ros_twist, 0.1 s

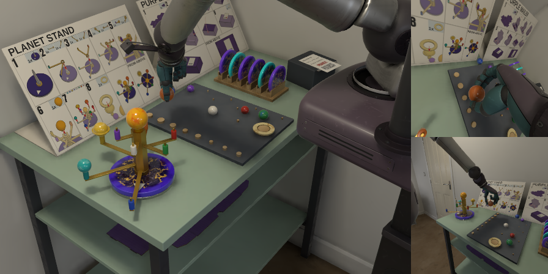R 595 111 132, 0 0 -100, 78 -63 0, 34, tips 15 21 125, 24 70 125, 6 71 125, -10 41 63, -21 39 56. Base. Camera -308 833 764, 60 -57 -56, -69 -72 0

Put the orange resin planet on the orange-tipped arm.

twist: {linear: {x: -0.053, y: 0.148, z: 0.036}, angular: {x: -0.03, y: 0.04, z: 0.25}}
gripper: {position: 0.019}
thumb: {thumb_x: 0.000, thumb_y: 0.000, thumb_z: 0.000}
index: {index_x: 0.000, index_y: 0.000, index_z: 0.000}
middle: {middle_x: 0.000, middle_y: 0.000, middle_z: 0.000}
ring: {ring_x: 0.000, ring_y: 0.000, ring_z: 0.000}
little: {little_x: 0.000, little_y: 0.000, little_z: 0.000}
cmd_vel: {linear: {x: 0.000, y: 0.000}, angular: {z: 0.00}}
